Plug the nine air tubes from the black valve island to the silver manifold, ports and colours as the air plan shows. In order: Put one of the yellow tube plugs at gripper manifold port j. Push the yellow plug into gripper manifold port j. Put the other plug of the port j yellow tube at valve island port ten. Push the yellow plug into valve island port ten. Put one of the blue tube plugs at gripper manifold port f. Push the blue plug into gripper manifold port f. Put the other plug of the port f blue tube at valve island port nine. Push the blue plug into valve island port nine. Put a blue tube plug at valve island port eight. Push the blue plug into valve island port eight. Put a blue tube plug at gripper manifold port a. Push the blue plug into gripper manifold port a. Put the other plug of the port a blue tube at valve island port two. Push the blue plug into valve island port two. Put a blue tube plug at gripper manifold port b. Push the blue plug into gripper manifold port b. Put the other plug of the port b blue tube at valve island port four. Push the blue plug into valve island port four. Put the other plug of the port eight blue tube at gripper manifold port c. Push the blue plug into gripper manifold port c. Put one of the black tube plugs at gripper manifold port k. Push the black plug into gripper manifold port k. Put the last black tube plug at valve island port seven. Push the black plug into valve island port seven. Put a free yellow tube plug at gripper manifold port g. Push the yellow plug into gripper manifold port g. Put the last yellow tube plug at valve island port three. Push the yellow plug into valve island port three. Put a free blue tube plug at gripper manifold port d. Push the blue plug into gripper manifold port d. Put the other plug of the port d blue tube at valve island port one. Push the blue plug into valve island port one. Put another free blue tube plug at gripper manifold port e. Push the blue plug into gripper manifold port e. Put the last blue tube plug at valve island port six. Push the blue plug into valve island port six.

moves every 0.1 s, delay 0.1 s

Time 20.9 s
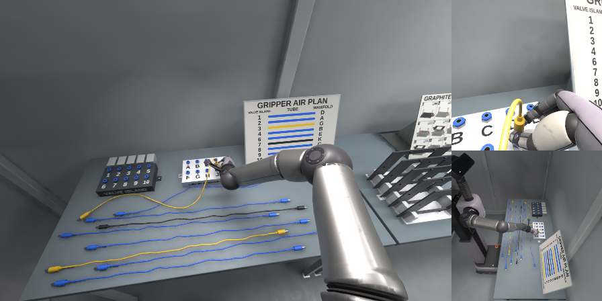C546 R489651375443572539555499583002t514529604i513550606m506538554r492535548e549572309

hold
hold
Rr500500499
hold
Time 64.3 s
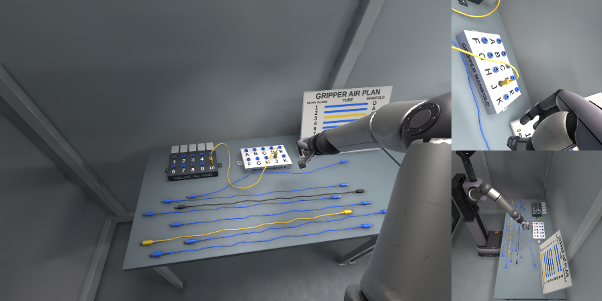C546 R571628366528596507471501596010t513523604i512556605m505537562r492534555e562533289

hold
hold
hold
hold
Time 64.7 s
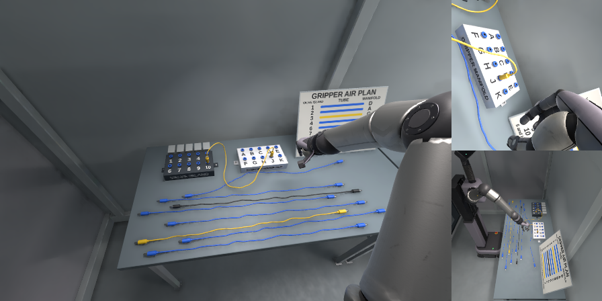C546 R572628366528596507471501596010t513523604i512556605m505537562r492534555e563533289

hold
hold
hold
R511503497500502499500
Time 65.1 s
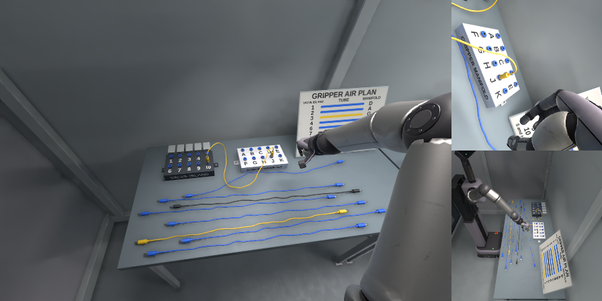C546 R572628367528596507471501596010t513523604i512556605m505537562r492534555e562533289

R526508495501504498500
R544514492501506498500
R554518491501507497500
R560520490501508497500
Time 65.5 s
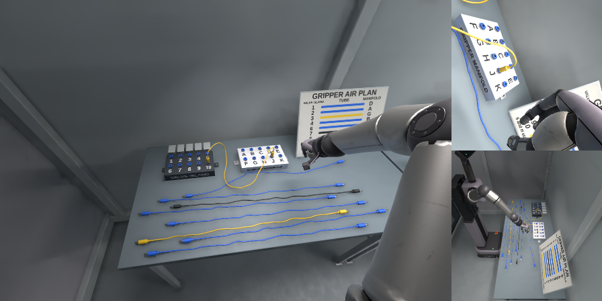C546 R578630366529595507474501597010t513523604i512556605m505537562r492534555e566534289

R562521489501508496500
R564521488501509496500
R564522488501509496500
R559526490502508496500
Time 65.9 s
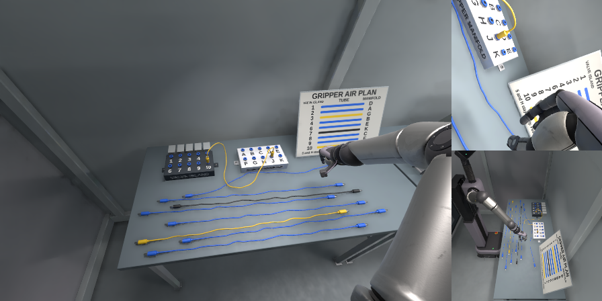C546 R597636363533594505482501598010t513523604i512556605m505537562r492534555e576541287

R551531491502507496500
R539535494501505497500
R527536496501504498500
R517533497
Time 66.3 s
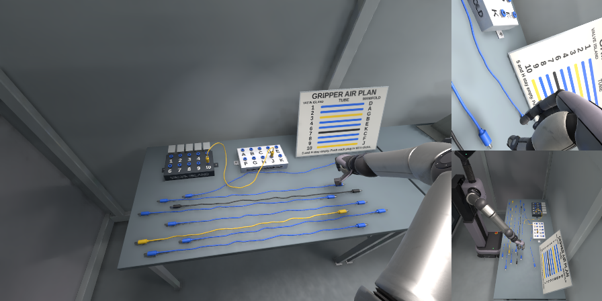C546 R613645360536593503490500600010t513523604i512556605m505537562r492534555e583551286

R510528498
R505518499
hold
hold
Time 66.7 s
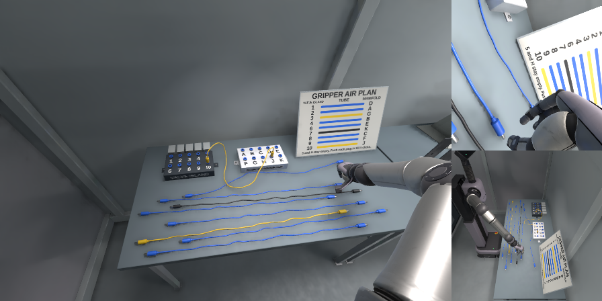C546 R618655360537593503492500600010t513523604i512556605m505537562r492534555e587560287

hold
hold
R493511503500500492500
R488523506501499485500
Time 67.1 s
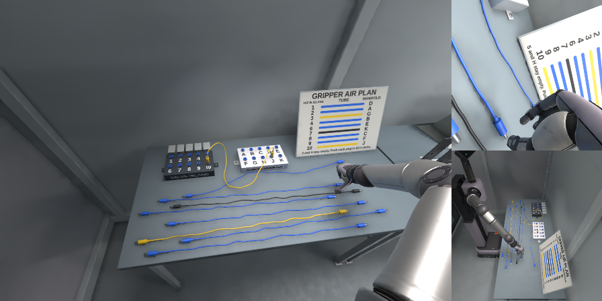C546 R618656360538592503492500600010t513523604i512556605m505537562r492534555e587561287

R489528507502499478500e482523523
R496526505502498476500e482523520
R504520502502498475500e482524519
R507515500502498476500e481522518
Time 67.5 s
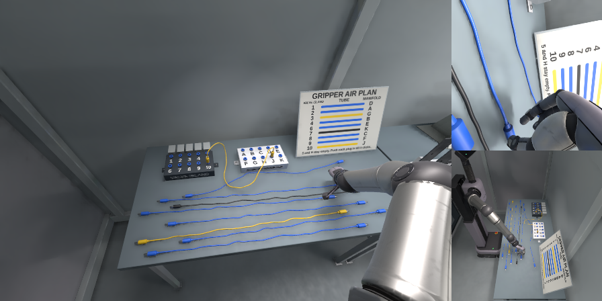C546 R617663362556583505491500600010t513523604i513556605m505537562r492534555e583566292

R505512499502499482500e486518512
R503508499
R501505499
R501502499500500498500
